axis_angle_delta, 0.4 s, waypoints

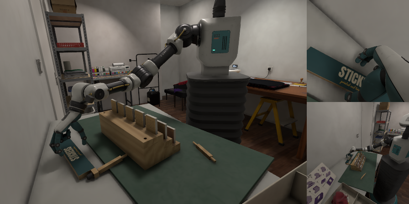R 496 -623 55, 6 18 -98, 77 -63 -7, 70, tips 15 4 124, 24 89 125, 6 89 125, -10 40 66, -22 39 60. Base. Camera 985 -224 387, -95 -15 -29, -14 99 -4

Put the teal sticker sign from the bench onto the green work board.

position: -0.1 0.0 -3.7; rotation: 0.59 0.81 0.01 0.9; gripper: 7.0; thumb: 0.0 -0.1 0.0; index: 0.0 0.0 0.0; middle: 0.0 0.0 0.0; ring: 0.0 0.0 0.0; little: 0.0 0.0 -0.1
base: 0.0 0.0 0.0
